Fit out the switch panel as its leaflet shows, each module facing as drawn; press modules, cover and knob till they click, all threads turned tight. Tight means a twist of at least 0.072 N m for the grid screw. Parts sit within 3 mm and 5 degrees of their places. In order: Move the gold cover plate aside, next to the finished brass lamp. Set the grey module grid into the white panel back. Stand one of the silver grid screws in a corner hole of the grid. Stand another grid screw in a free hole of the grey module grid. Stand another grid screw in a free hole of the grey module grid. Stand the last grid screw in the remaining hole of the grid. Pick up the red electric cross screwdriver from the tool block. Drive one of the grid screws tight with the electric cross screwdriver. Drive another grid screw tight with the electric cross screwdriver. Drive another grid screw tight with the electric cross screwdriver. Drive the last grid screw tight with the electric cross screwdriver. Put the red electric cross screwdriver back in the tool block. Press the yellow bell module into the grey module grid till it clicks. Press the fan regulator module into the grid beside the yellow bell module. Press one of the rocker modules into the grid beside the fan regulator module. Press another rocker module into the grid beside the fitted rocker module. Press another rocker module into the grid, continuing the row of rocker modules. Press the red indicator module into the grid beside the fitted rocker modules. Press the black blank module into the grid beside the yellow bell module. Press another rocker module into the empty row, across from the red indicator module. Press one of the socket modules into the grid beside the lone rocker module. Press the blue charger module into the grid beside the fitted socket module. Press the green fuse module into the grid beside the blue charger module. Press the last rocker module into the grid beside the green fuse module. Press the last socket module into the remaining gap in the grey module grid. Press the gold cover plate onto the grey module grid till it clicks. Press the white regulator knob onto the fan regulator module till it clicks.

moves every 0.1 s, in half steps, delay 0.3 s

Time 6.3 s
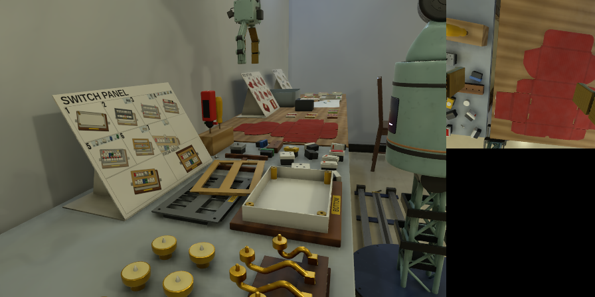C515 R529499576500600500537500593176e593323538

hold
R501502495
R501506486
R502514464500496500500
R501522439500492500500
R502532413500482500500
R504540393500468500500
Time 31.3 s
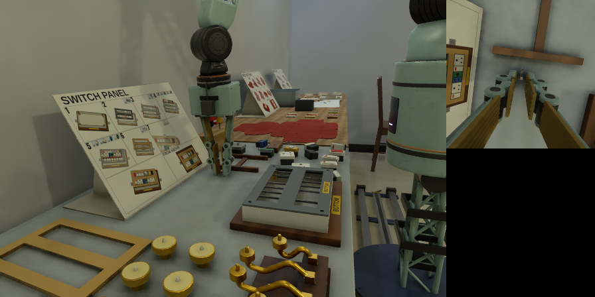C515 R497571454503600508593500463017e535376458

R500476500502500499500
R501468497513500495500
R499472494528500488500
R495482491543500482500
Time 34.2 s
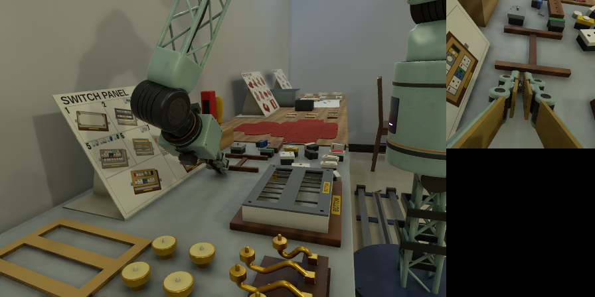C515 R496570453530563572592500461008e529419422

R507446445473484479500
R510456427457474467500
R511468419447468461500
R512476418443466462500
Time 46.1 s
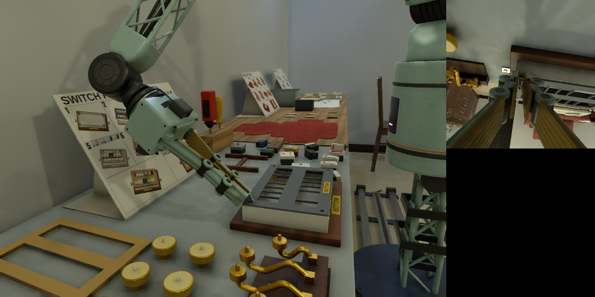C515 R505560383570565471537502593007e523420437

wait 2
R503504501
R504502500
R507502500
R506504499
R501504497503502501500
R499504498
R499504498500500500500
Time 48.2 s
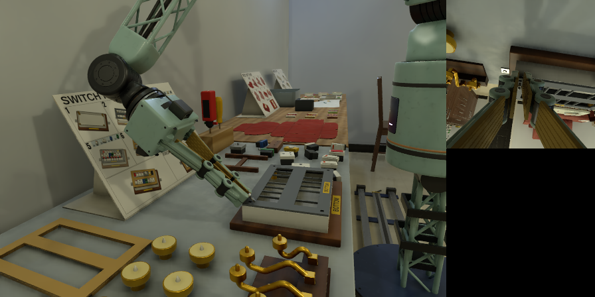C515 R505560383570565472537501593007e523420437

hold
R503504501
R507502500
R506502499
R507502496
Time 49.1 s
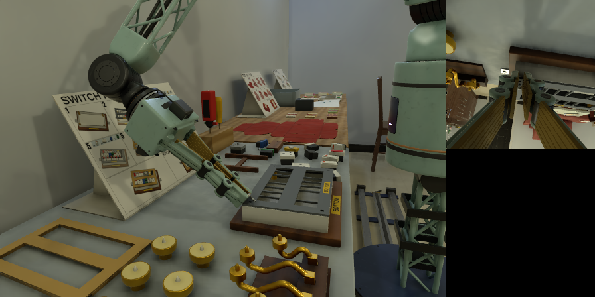C515 R505560384570565472537501593007e523420437

R500504500500496500500
R501502502500496500500
R502502499
R502504499
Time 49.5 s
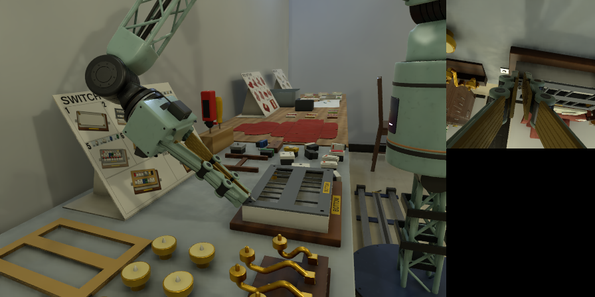C515 R505560383571565473534501594007e523421436

R502504499
R500506500
hold
hold
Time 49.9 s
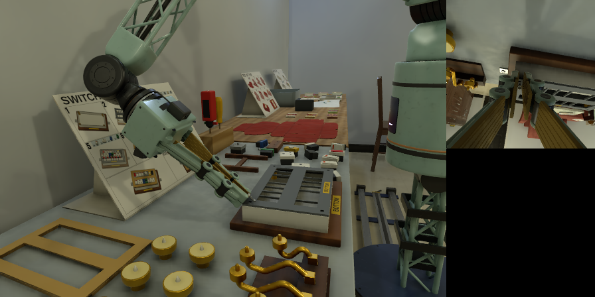C515 R505560383572565474533501594007e523422436

R503502501500498500500
hold
R503502501499500498500
R500500500500500500500
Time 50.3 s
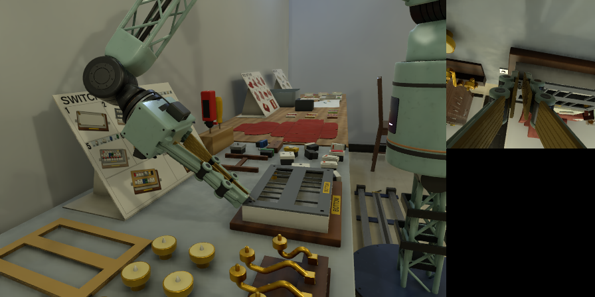C515 R505561384572565474533501594007e522423436

hold
hold
hold
hold
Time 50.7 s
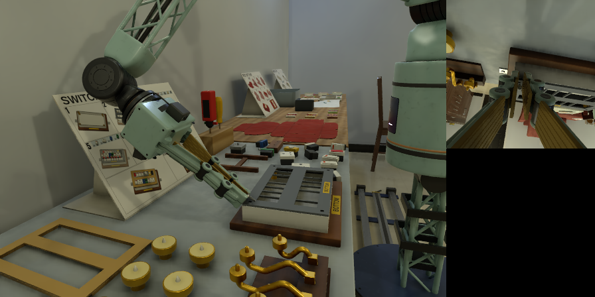C515 R505561384572564474532501595007e522424436

R500494500501500502500
R500488500502500503500
R500484500504500511500
R500488500508500521500
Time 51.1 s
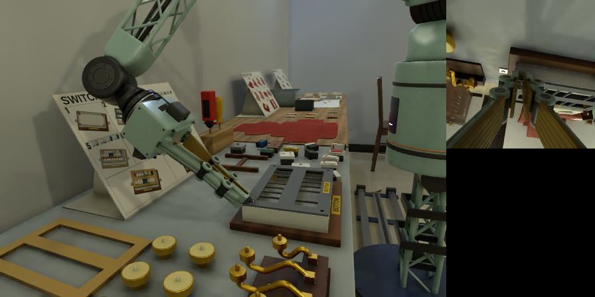C515 R505560384572565475532501595007e522423436

R502488499510500529500
R502488499511500535500
R502486499512498537500
R503486498515498538500
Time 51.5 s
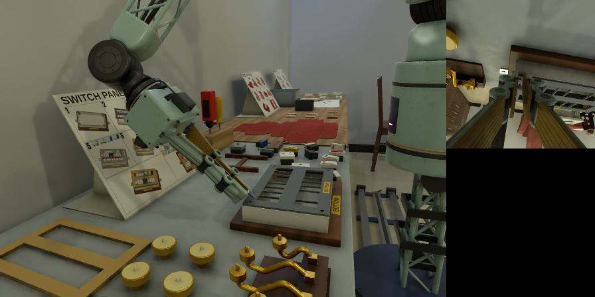C515 R505558383563574477533501594007e527409434

R503490498515500538500
R505488497514500536500
R506488499514498536500
R505490497514498536500
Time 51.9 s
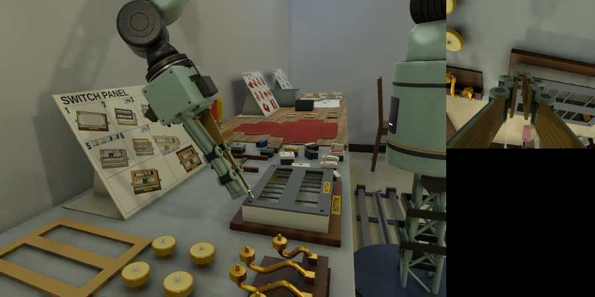C515 R506556383544588483533502595007e535393431

R507492496515500538500
R508494498517500537500
R510494497516500535500
R507494496514498536500
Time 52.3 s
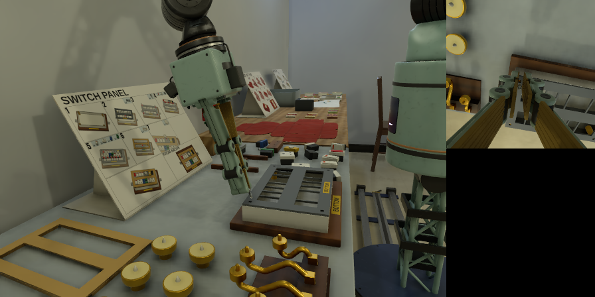C515 R507554383521597491532502595007e547377425

R507496496513498530500
R506498494510500522500
R502502496508500514500
R503500498506500510500
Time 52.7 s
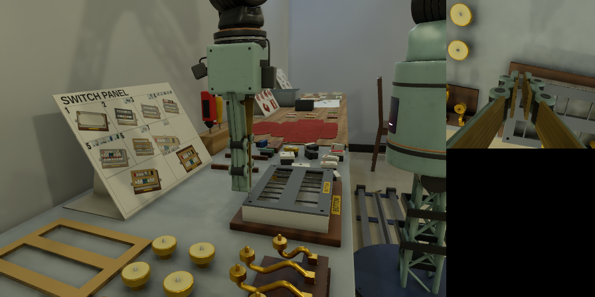C515 R508553382495600499531502595007e560367418

R502498499503500505500
hold
R498500501
hold
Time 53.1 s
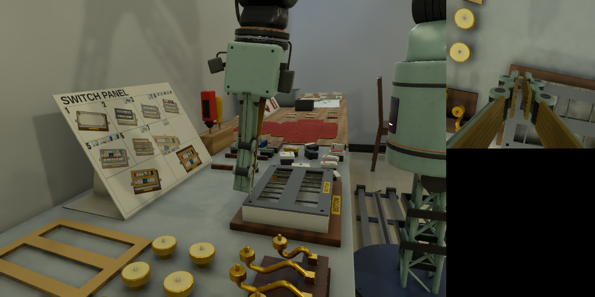C515 R509553382486599504531501595007e565365413

hold
R497504502500500496500
R494506501497500490500
R496508500
R500506500498500497500
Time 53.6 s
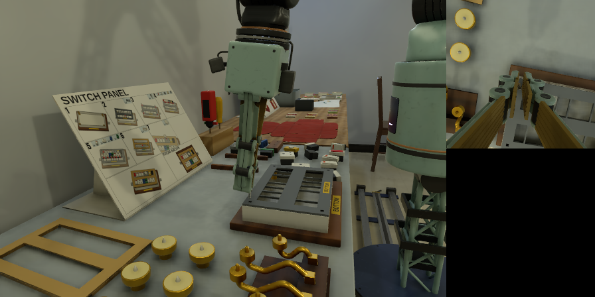C515 R509553382486599504531501595007e565365412

R502508499
R498510501
R500510500
R500500500
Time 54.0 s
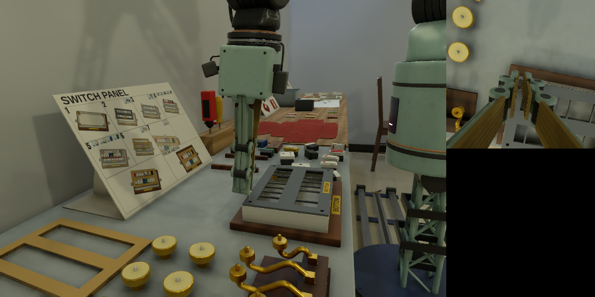C515 R509554382490599503531501595007e563366414

hold
hold
hold
hold
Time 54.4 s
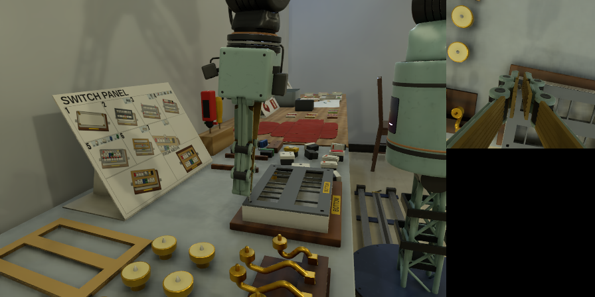C515 R508554382490599502531501595007e563367414

hold
R500498500
R502496499
R502496499
hold
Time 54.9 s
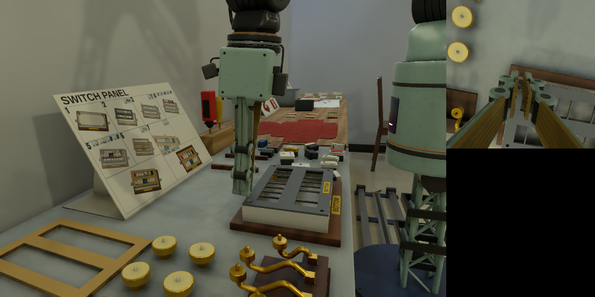C515 R508554382490599502531501595007e563367414

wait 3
R500502500
R501504502
R501506502
R500506500
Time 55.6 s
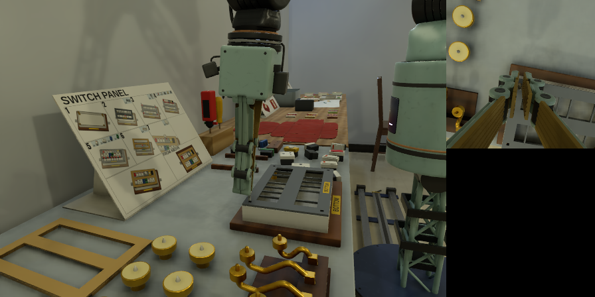C515 R509554382490599502531501595007e563366414

R499506498
R500508500
R500510500
R500508500
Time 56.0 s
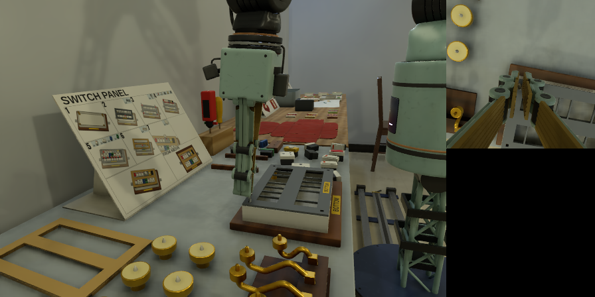C515 R509555382490599502531501595007e563367413

hold
R500500500
hold
R500500500500500500512
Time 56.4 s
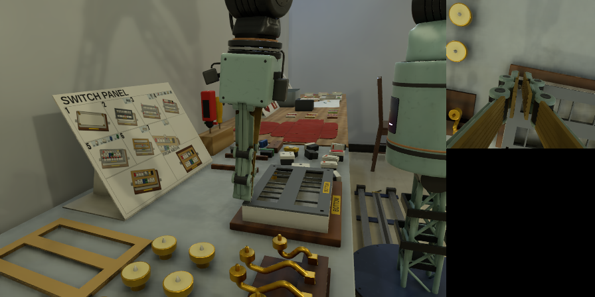C515 R509557382490599502531501595007e562369413

hold
hold
hold
hold
R500494500
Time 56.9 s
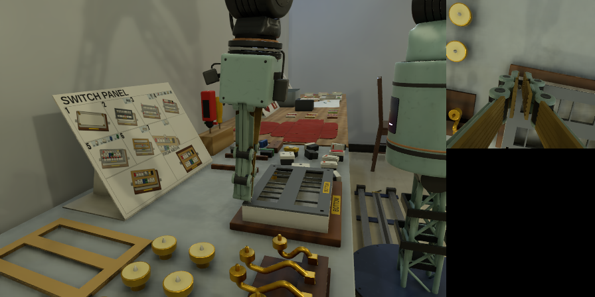C515 R509557382490599502531501595012e562368413

R500486500
R500472500
R500458500
R500456500
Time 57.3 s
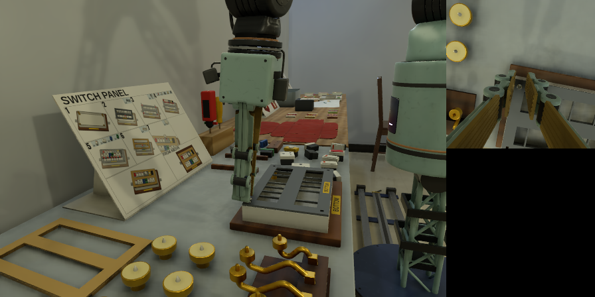C515 R509556382490599502531501595019e562368413

R500466500
R500484500
hold
hold
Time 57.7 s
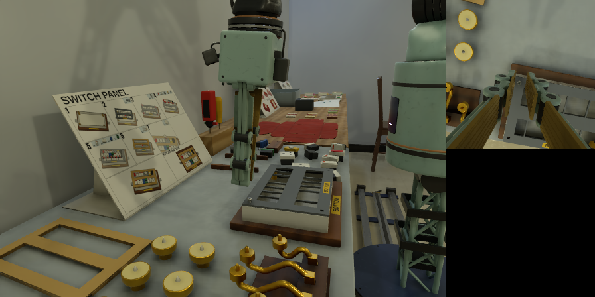C515 R509548382490599502531501595020e565363415

hold
R500496500
R500484500e498484501
R500470500e498470501
R497456499e501458502
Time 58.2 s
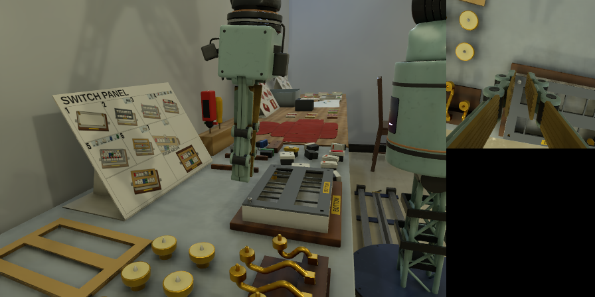C515 R509547382490599502531501595020e566361416

R500448500e505452504
R500450500e502452503
R500454500e500456500
R500462500e497460499
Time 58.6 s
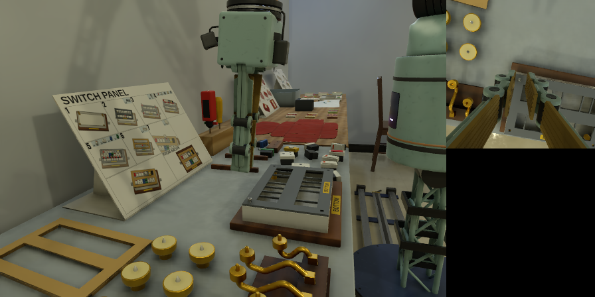C515 R509541382490599502531501595020e566356416

R500458500e500458500
R500458500e500458500
R500460500e498458501
R500460500e497460499
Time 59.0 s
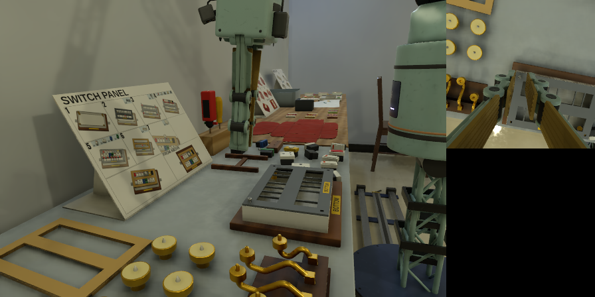C515 R509529382490599502531501595020e567343417

R500458500e498458501
R500464500e497462499
R500476500e494474497
hold
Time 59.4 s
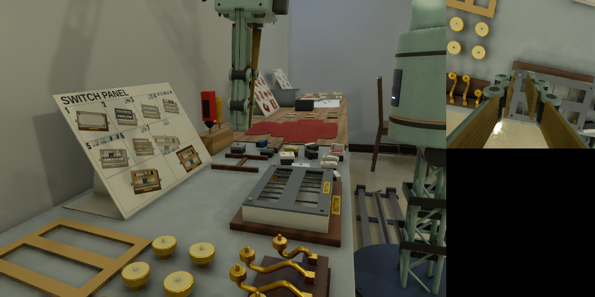C515 R509522382490599502531501595020e567337417

hold
hold
R500498500
hold
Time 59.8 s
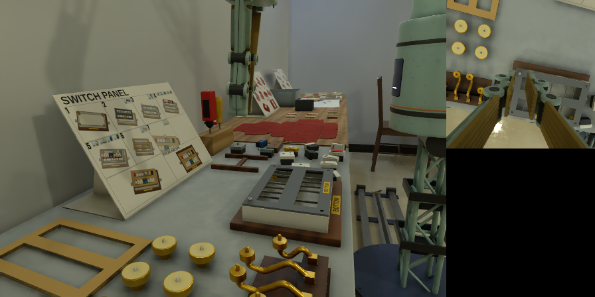C515 R509516382490599502531501595020e566331416

R501500502
R505504509
R514510520502498499500
R528520539504492495500
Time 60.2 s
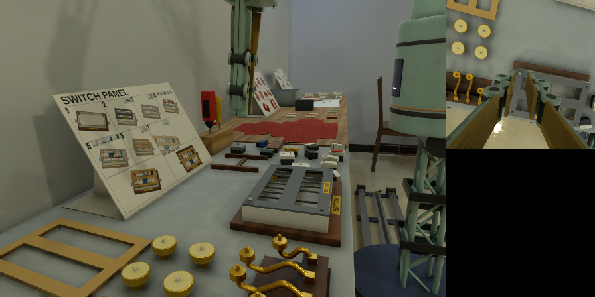C515 R509516382490599502531501595020e566331416

R543530561509484492497
R555540581518468483500
R564546590524454474500
R567552595527448468500
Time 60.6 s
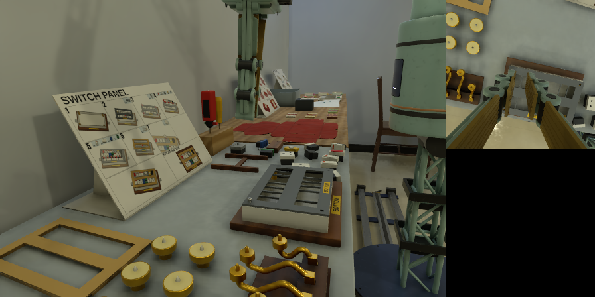C515 R514520390493600505526497597020e565331417

R568552597526446466500
R567552598525448464500
R567552598523448461500
R568552597521450457500
